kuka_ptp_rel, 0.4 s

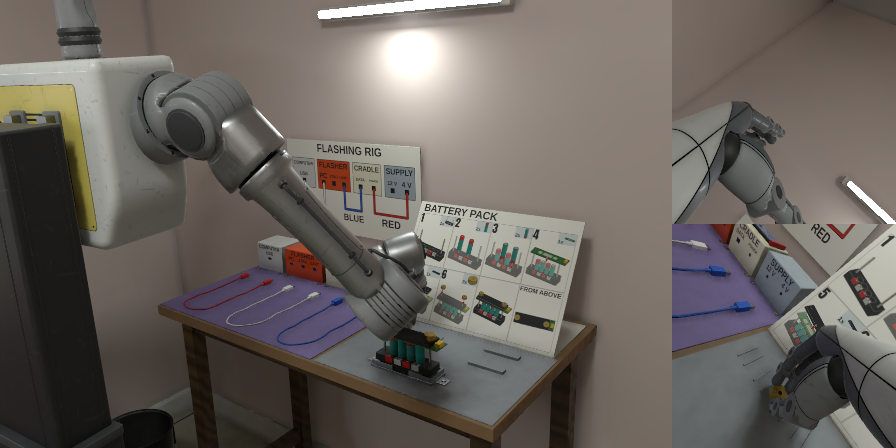R joints 17 37 -39 95 26 -50 23, 616 -260 38, 0 -1 -100, 94 35 0, 13, tips 16 36 134, 26 66 135, 6 65 135, -11 43 64. L joints -4 47 2 141 -28 -38 146, 514 352 608, 81 -56 17, -47 -80 -36, 104, tips 9 10 133, 25 -112 135, 7 -113 135, -11 -113 131. Torso joints 889. Base. Camera -581 -920 662, 79 56 -27, 56 -82 -6

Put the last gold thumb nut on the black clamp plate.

R: PTP_REL {A1 7.44, A2 11.43, A3 -8.64, A4 3.04, A5 28.07, A6 5.92, A7 -27.43}
R: GRIP(0.6)
R: SET_thumb({thumb_x -1.0, thumb_y 1.1, thumb_z -0.5})
R: SET_ring({ring_x 0.0, ring_y 0.3, ring_z -1.8})
L: PTP_REL {A1 -0.03, A2 -0.01, A3 0.05, A4 -0.02, A5 0.02, A6 0.05, A7 0.01}
